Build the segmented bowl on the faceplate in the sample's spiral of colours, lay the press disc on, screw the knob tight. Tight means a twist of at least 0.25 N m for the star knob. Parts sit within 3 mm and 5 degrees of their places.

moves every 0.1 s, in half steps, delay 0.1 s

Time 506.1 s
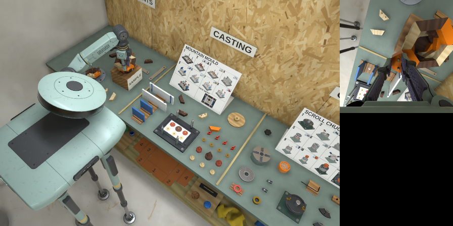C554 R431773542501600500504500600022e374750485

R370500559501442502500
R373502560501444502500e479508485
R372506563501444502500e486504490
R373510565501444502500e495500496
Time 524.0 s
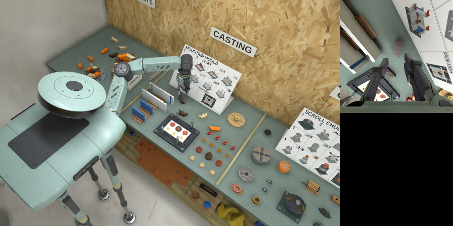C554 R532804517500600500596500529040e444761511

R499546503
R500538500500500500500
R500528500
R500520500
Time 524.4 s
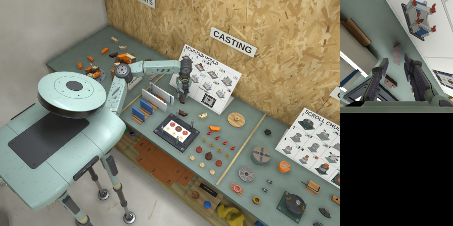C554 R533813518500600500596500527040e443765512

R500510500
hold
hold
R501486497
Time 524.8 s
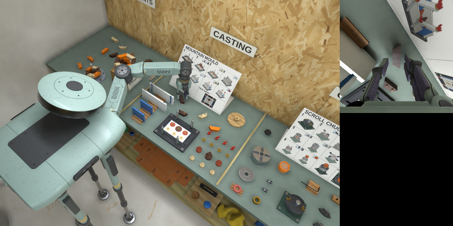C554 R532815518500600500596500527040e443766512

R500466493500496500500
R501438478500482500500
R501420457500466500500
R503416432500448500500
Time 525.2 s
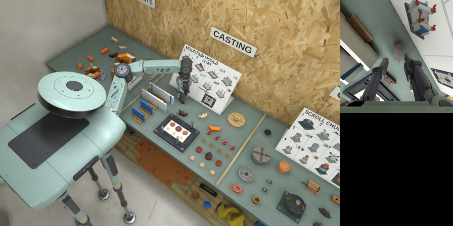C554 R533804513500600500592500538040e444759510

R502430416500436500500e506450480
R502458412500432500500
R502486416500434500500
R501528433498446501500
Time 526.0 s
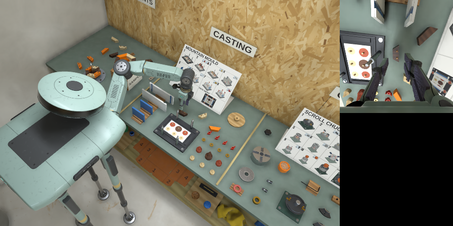C554 R533807490500600500551500586040e445752507

R500546500
R500532500
R500522500
R500512500
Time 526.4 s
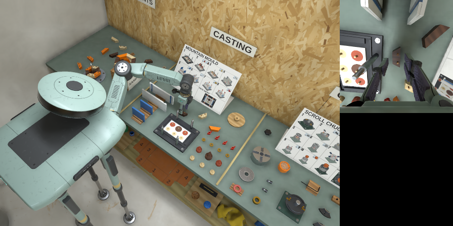C554 R533815490500600500551500586040e445755508

hold
hold
hold
R500508500
R502520499e503516505
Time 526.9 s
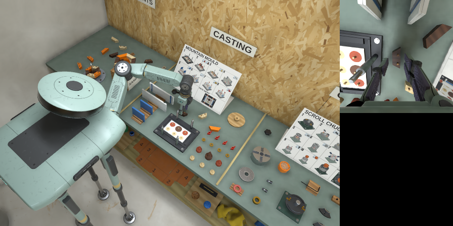C554 R533816489500600500551500586040e445755508

R502530499
R500532500498500501495
R500524500
R500516500
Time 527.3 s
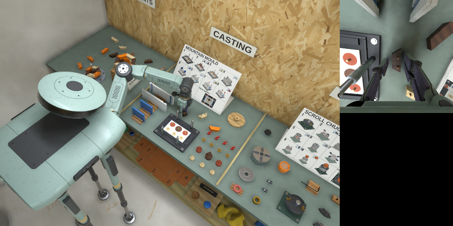C554 R533822489500600500551500586036e445759510

hold
hold
R500500500
R500500500500500500478
hold
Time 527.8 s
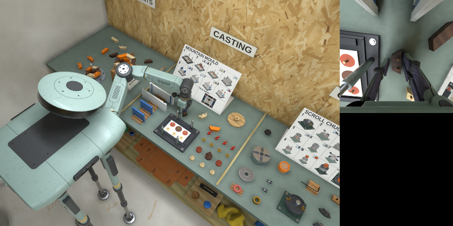C554 R533822489500600500551500586034e446759510

R500502500
hold
hold
hold
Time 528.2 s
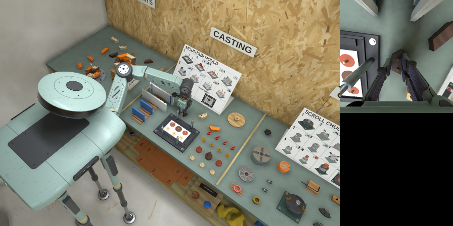C554 R533823489500600500551500586023e446759510

hold
hold
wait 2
R500486500
R500468500
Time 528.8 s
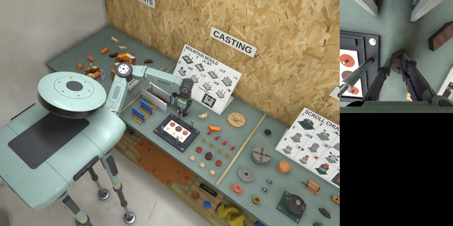C554 R534821489500600500551500586023e445759510

R494440501502504499500
R481420507502510499500
R452412521500528500500
R422418534498544501500e427488503
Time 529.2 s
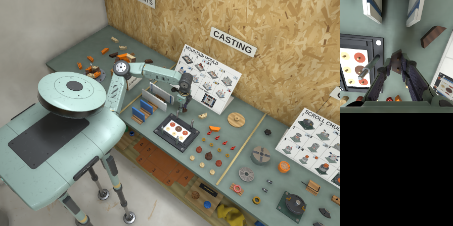C554 R527805492501600500562499578023e440753508

R401436542498556501500e408504507
R389450548499564503500e398516507
R381462550501570502500e393526503
R379470551501570502500e393534498
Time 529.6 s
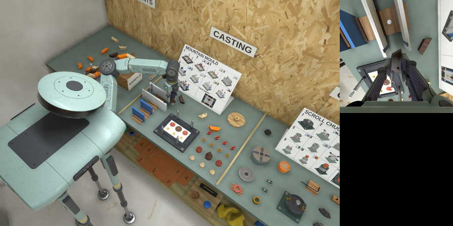C554 R507796500501600500587499549022e419755509

R379478551499570503500e389518484
R375482552499572503500e385496466
R375486552499572503500e387494457
R376486551501572502500e391496450
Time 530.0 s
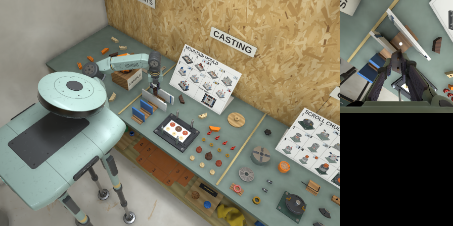C554 R479791512500600500600500495022e396757504

R376490554501574502500e398492441
R375490552501572502500e405486434
R375490552498572501500e417498438
R377488553498572501500e428500441
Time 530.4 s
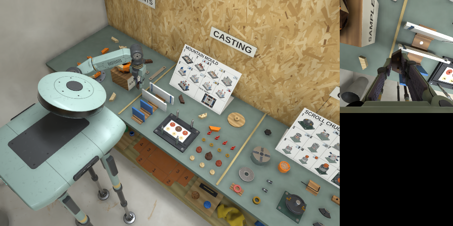C554 R454789523501600499585499447022e376756491

R377490553500572500500e438492437
R377490553501572502500e445494442
R379492551501572502500e454500449
R376494554501574502500e462496450
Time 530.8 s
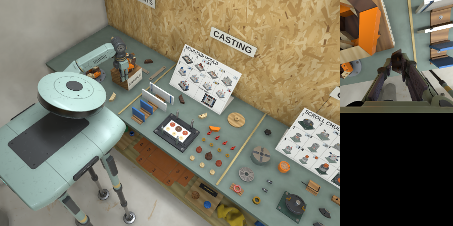C554 R432787532501600499554499416022e365756480

R377494553501572502500e468496456
R381494550503572501500e477490463
R379498551501572502500e481500474
R376500554501574502500e488500481
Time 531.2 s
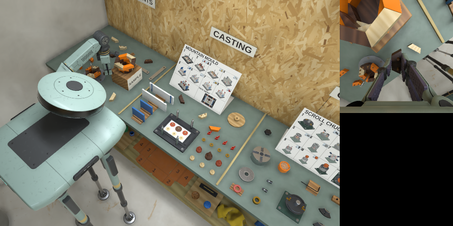C554 R407786542501600500506500400022e359755472

R376506554501574502500e492506491
R377508553501572502500e496510500
R387518549501568502500e498516508
R399528546501562502500e504506510
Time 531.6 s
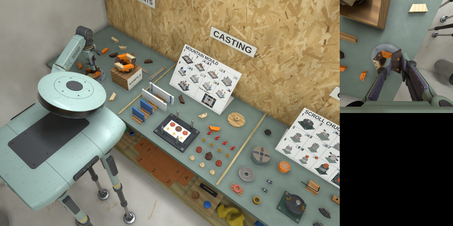C554 R382788553501600499457500410022e358758471

R427538534501544502500e501504502
R459542521503526501500
R486544508
R498542504
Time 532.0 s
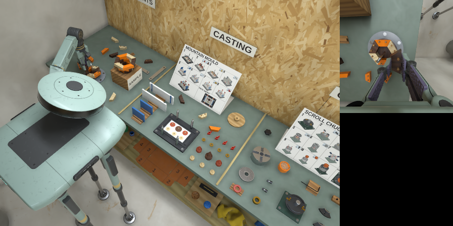C554 R371796557501600500439500421022e357760472

R501532502
R503522501
R503512501
hold
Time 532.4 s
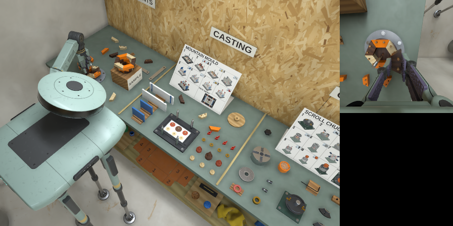C554 R371801557500600500439500421022e356763471

R500500500
hold
R500500500
R500508500
R503518501
R504524502
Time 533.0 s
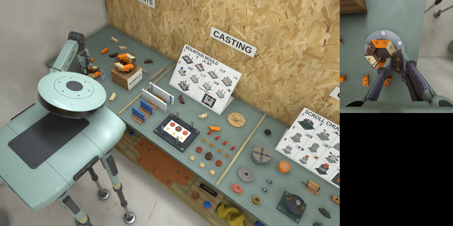C554 R371803557500600500439500421022e356763471

R502524503
R501520502
R500518500
R500514500
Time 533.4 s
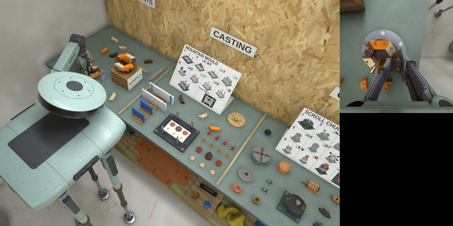C554 R372807558500600500439500421022e355765471

R500512500
hold
R500502500
hold
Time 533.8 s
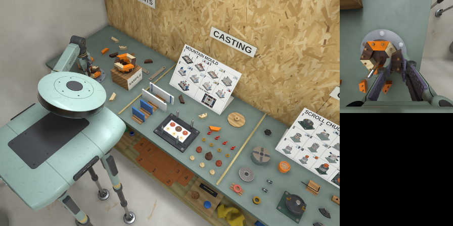C554 R372809558500600500439500421022e355766471

hold
R500502500500500500510
R500502500500500500509
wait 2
R500490500
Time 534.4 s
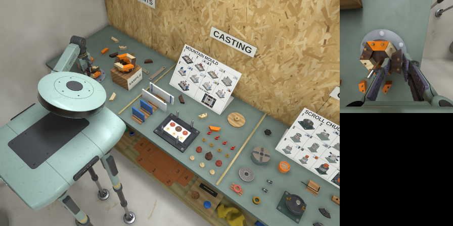C554 R372809558500600500439500421031e355766471

R500472500
R500446500
R500420500
R506412499500502500500
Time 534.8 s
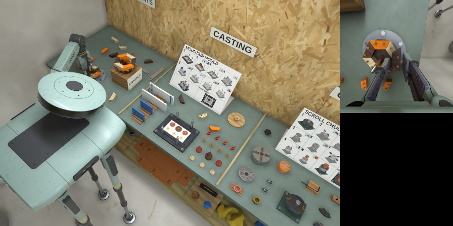C554 R371799558500600500439500421031e357761472

R516424492500506500500
R540442480498512501509
R570458461498522501500
R599470448500532500500
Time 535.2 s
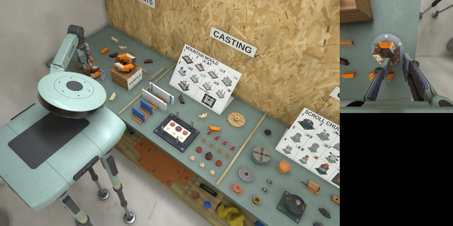C554 R377787555500600500434500425034e359755471

R616480440500536500500
R619486441500538500500
R623492440499538498500
R625496439499540498500
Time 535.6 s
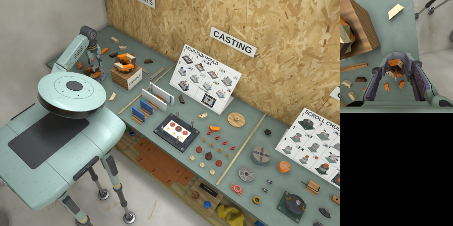C554 R400783543499600501417500444040e359753469

R626498441499540498500e519488519
R625500444499538498500
R630500443497540499500
R629502446497540499500e541502555
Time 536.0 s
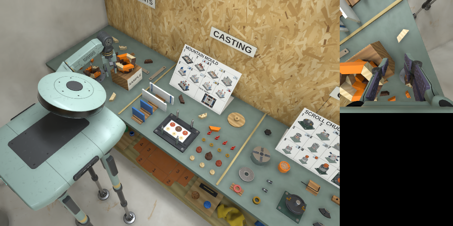C554 R429782530499600501404499472040e364751475

R625504448499538498500e547506560
R625506448499538498500e555498558
R628506449499538498500e566488558
R629504450499538498500e578492562
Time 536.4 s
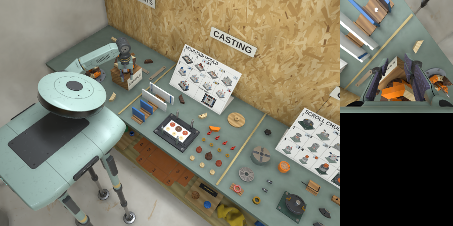C554 R451783520499600500400499495040e375749487

R632506451499540498500e589502567
R630508452499540498500
R630508455499540498500
R630508455499538498500
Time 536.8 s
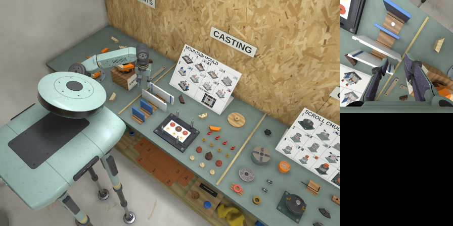C554 R478784511499600500403499523040e395749499

R631510457499538498500
R630512459501538497500e619494530
R631514461501540497500e623496520
R631514461501540497500
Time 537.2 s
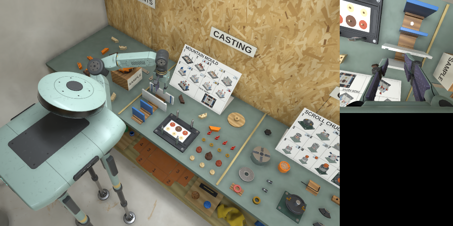C554 R504786502499600500412499548040e420747506

R634518462499538498500
R632522466501538497500
R633526464501538497500
R633530467501538497500
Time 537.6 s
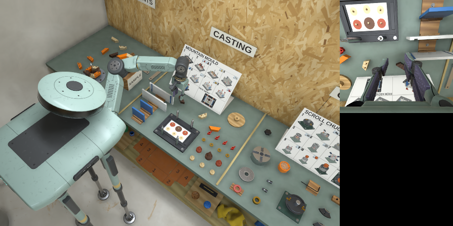C554 R531790494499600500429500571040e448750506

R628534470501536497500
R622546474501534497500
R613556477502532499500
R588564483502526499500
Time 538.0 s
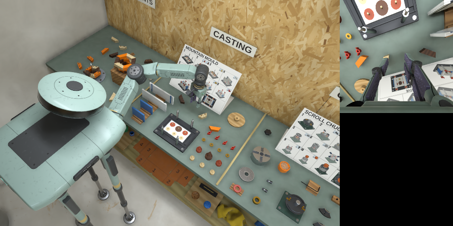C554 R556798487499600499449500586040e472757499

R553564491501516497500
R522558501501506497500
R508548505
R501538502
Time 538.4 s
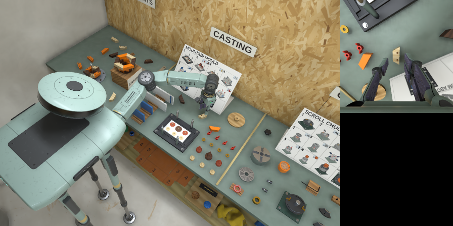C554 R566810485499600500458500591040e478763497

R500530500
R499518503
hold
hold
